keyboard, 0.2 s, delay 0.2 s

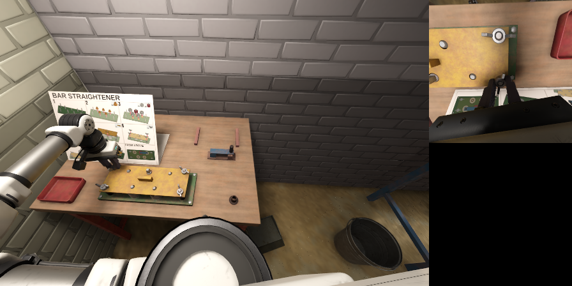R -404 549 349, 0 100 0, -99 0 -14, 22. Base. Camera 628, 0 76 65, 100 0 0

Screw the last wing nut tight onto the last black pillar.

> z39
